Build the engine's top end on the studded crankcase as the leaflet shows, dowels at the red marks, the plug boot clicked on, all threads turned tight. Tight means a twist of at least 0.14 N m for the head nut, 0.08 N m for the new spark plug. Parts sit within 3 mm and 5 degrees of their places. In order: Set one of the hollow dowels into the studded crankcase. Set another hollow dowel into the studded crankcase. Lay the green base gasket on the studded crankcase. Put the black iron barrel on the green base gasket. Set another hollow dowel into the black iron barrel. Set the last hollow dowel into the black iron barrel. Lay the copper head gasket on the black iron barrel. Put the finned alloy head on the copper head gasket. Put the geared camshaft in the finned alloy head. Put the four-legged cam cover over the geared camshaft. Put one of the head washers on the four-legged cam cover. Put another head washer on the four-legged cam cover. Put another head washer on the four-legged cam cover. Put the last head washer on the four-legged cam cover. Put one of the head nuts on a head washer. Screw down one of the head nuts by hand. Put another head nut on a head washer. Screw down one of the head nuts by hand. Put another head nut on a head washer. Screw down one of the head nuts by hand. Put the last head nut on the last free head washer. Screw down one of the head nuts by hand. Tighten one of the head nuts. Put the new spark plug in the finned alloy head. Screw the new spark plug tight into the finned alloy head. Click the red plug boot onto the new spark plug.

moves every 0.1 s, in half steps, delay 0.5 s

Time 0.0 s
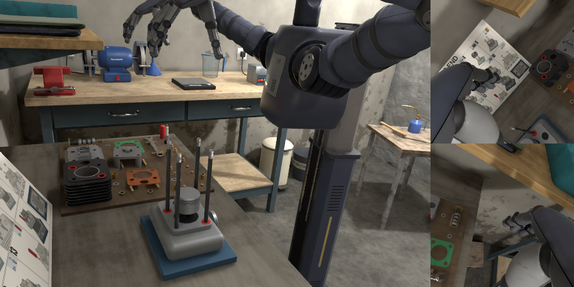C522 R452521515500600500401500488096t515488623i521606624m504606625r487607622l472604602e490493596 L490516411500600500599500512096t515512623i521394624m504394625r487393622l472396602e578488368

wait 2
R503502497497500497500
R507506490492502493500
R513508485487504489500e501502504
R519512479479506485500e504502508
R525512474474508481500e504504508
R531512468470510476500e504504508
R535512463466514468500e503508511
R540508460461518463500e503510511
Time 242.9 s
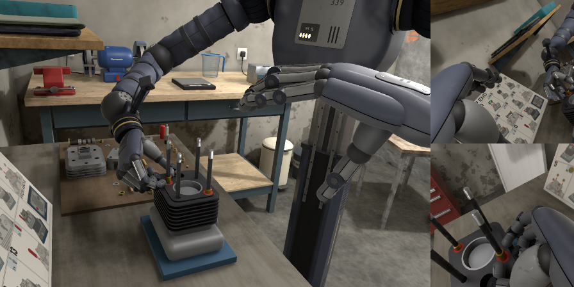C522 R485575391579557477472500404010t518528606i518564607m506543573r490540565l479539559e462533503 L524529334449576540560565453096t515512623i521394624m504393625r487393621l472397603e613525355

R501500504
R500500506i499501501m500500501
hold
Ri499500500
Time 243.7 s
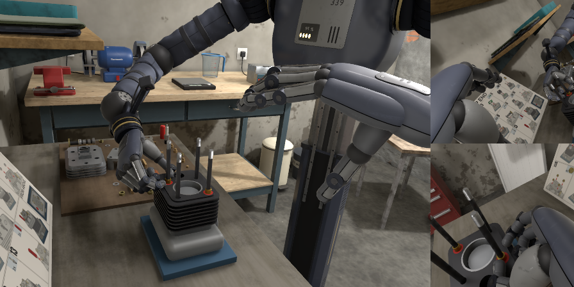C522 R485575391579557477472500404010t518529607i518565608m506544574r490540566l479539560e462534503 L524529334449576540560565453096t515512623i521394624m504393625r487393621l472397603e613525355

R469472513501498504500e484474512
R461468523501496509500e480466517
R461476538502492515500t500499499i500501500
R466494556502488526500
R471508573503484537500t500499500
R471516585503480543500
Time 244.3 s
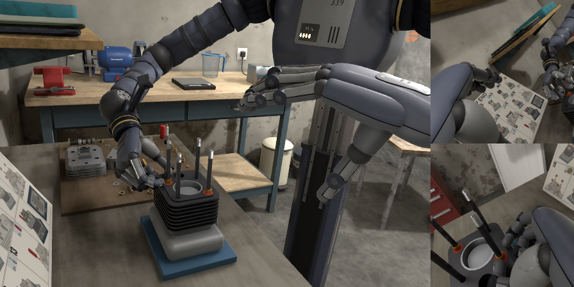C522 R485574392579557478472500404010t518529607i517565608m506543575r490540566l479539560e461533504 L524529334449576540560565453096t515512623i521394624m504393625r487393621l472397603e613525355

R474522590502478547500i500501500
R480528592499476550500
R483532593496476553500t500499500
R486536592492474552500
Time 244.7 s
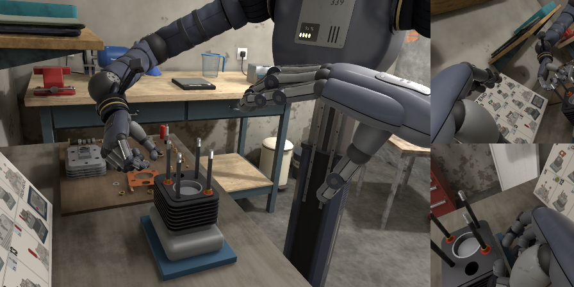C522 R475570400572567483478499403010t518529606i518565607m506543575r490540566l479539560e458526510 L523529333449576540560565453096t515512623i521394624m504393625r487393621l472397603e613525355

R492538586488474551500
R497546577486474550500
R500554561488476546500
R504560541489480536500
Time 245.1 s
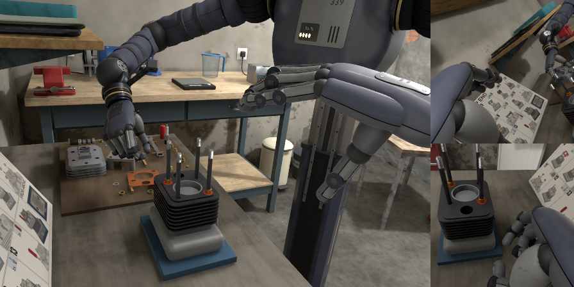C522 R469575420546588493495495400011t518529607i518566607m506543575r490540566l479539560e457517524 L523529334449576540560565453096t515512623i521394624m504393625r487393621l472397603e613525355

R505556523491486522500
R503546511495492511500e500510494
R499530504499498504500e499510491
hold
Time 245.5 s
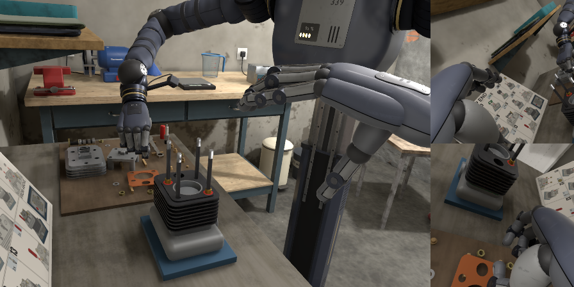C522 R465584439510599491517489402012t518528607i518566607m506543575r490540566l479539560e460509539 L524529334449576540560565453096t515512623i521394624m504393625r487393621l472397603e613525355

R502502501
hold
hold
R495502490
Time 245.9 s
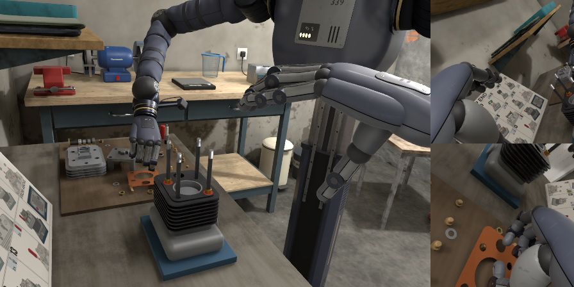C522 R466596445492598484530487406012t518528607i518566607m506543575r490540566l479539560e461509542 L524529334449576540560565453096t515512623i521394624m504393625r487393621l472397603e613525355

R490506480
R490510478
R493514483
R495518490
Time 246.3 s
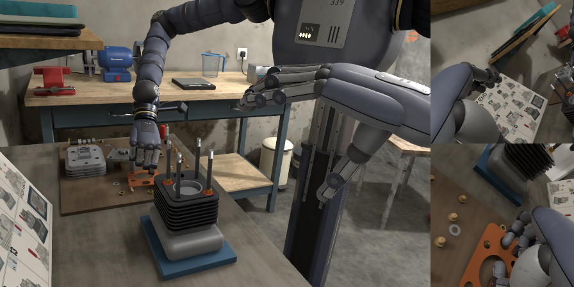C522 R465597445492598484530487405012t518528607i518566607m506543575r490540566l479539560e461510541 L524529334449576540560565453096t515512623i521394624m504393625r487393621l472397603e613525355

R497518495
hold
hold
hold
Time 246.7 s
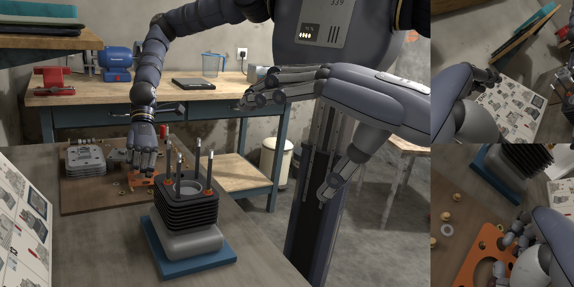C522 R464599441492598484530487405012t518528607i518566607m506543575r490540566l479539560e461513539 L523529334449576540560565453096t515512623i521394624m504393625r487393621l472397603e613525355

Rt500505500i500495500
hold
hold
Rt500502500i501495500
